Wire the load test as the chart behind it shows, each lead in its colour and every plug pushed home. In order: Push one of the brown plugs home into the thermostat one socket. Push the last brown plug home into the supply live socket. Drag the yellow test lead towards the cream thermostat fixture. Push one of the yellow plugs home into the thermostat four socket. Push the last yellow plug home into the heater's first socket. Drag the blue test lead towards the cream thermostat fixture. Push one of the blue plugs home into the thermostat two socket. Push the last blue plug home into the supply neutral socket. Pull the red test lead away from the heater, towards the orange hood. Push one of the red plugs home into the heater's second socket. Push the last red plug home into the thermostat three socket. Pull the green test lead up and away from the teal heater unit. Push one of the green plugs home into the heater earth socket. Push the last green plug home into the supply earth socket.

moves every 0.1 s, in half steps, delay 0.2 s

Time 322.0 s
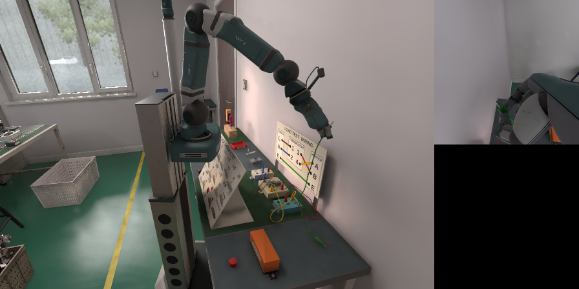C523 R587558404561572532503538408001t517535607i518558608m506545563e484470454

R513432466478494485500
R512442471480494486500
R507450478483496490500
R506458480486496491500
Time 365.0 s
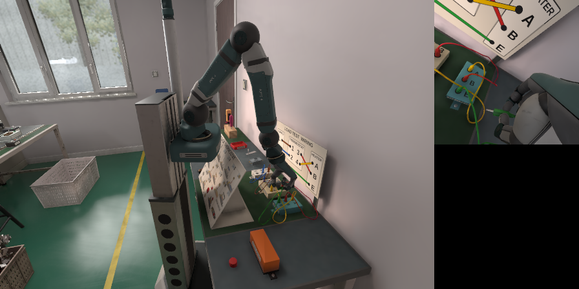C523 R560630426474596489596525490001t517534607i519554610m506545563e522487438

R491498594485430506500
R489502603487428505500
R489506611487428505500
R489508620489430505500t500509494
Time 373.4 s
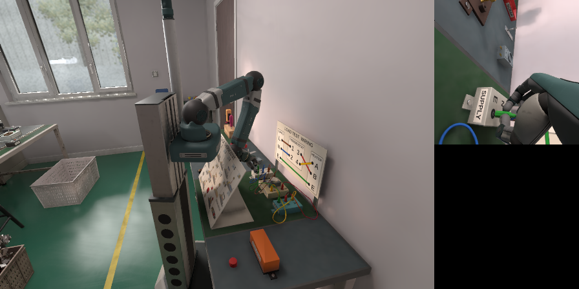C523 R553658509555582485534495594001t516534606i518554610m506545562e542530506

R501514498i504481485
R501512498
R503514497
R504516499t504514492i504482487
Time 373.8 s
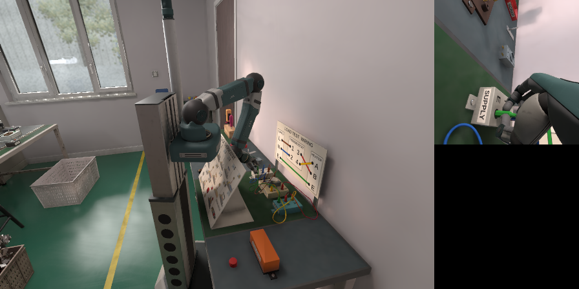C523 R553659509556582485534494594001t516534606i519555610m506545562e542532506

R502518501
hold
hold
R500514502
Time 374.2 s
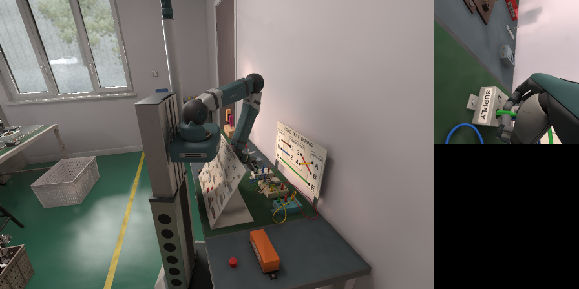C523 R553660509556582485534494594001t516534606i519555609m506545562e542533506

R500514500
hold
R502514500
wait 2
R502504501
R502496501
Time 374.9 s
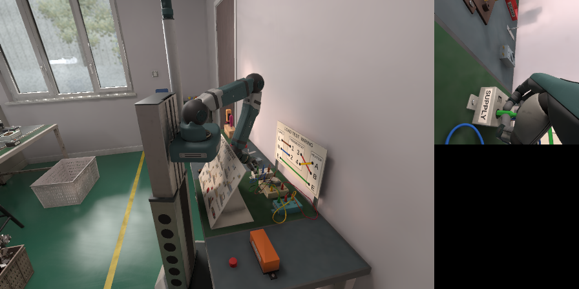C523 R553660509555582485534494594001t516534606i519555609m506545562e542533506

R502496501
Rt503515491i504482487
hold
hold
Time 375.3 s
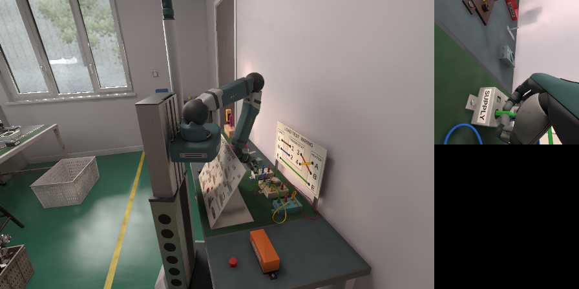C523 R553660509555582485534495594001t516534607i519554610m506545562e542532506

Rt503514492i504484488m500500501
Rt502507496i501495494m500499505
Rt501498499i499507498
Rt501494500i499512498m500499507
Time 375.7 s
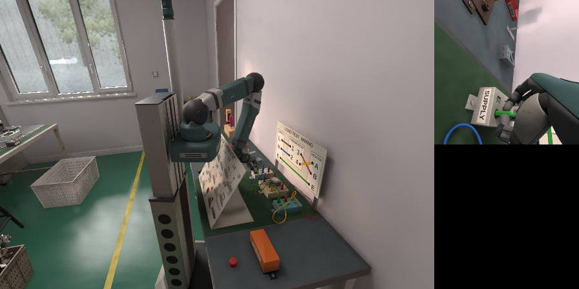C523 R553659509555582485534495594001t517534607i519554610m506545563e542532506

Rt500493501i498513499m500500506
Rt500494500i499508500m500500505
Rt500498499i500502500m500501509
Rt500500499m500501509
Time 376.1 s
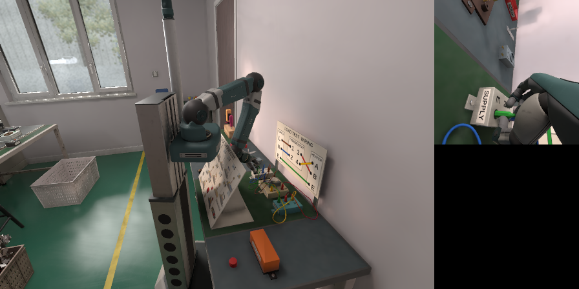C523 R553659510555582485534495594011t517528607i517566607m506543570e542532506

Rt500501500m500501508
hold
hold
hold
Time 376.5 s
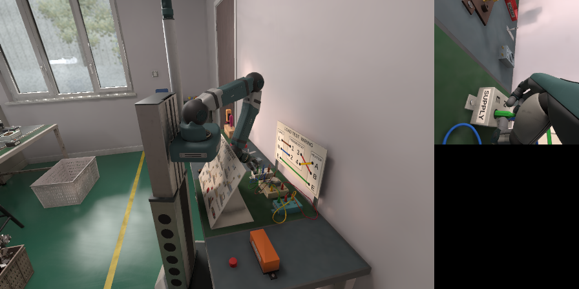C523 R553659509555582485534495594013t517527606i518566607m506543576e542532506

hold
Rm500501500
hold
Rm499501499
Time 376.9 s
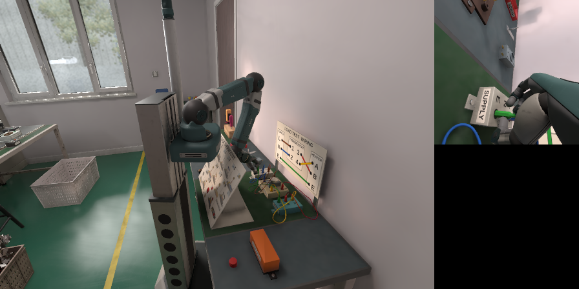C523 R553659509555582485534495594013t517528607i518566607m506545578e542532506

hold
R498496500497498503500
R497488503489494507500m500500499
R495476503478488511500m500500498
R489462505470482519500
R486444511467478524500m500499498
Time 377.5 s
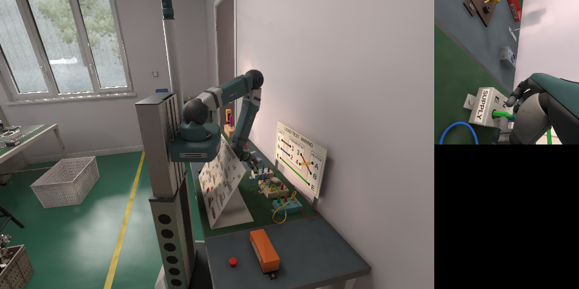C523 R553658510553583482531501595013t517528607i518566607m506545577e541529506

R483426524471478523500
R487420548480480519500
R497428575489482513500
R505436591496484507500
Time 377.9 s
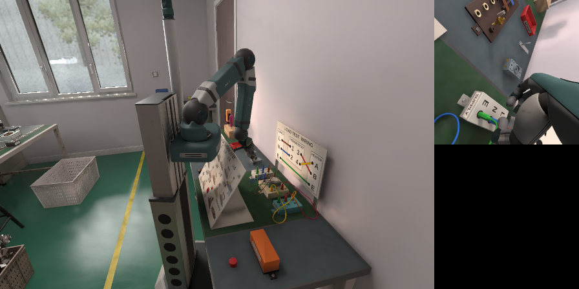C523 R550645513544585471514526596012t517528607i518566607m506544575e529506502

R505442593499486504500
R504452579499488504500
R501466557499492502500
R500480535
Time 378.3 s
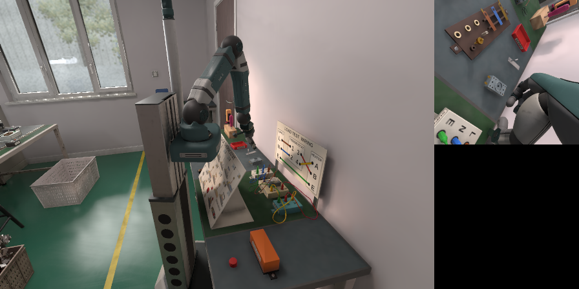C523 R550631531543586473501530596012t517528607i518566607m506544575e515492500

hold
hold
R498500500500500500500
hold
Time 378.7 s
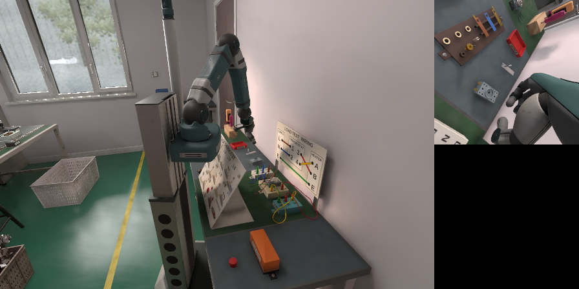C523 R551628538543587474498530595012t517528607i518566607m506544575e511490501

R500500500
hold
hold
hold
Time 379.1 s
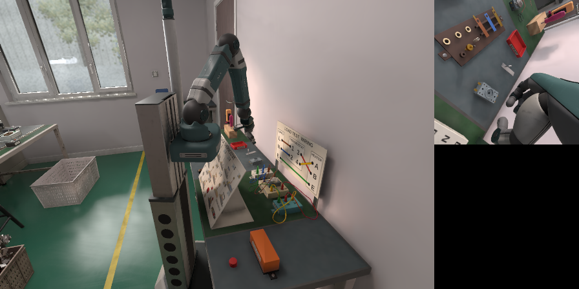C523 R551628538543587474498530595012t517528607i518566607m506544575e511490501

hold
hold
hold
hold
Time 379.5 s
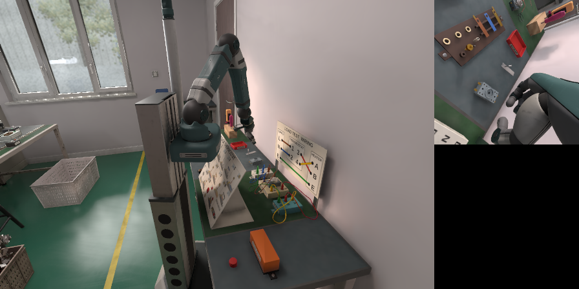C523 R551628538543587474498530595012t517528606i518566607m506544575e511490501

done
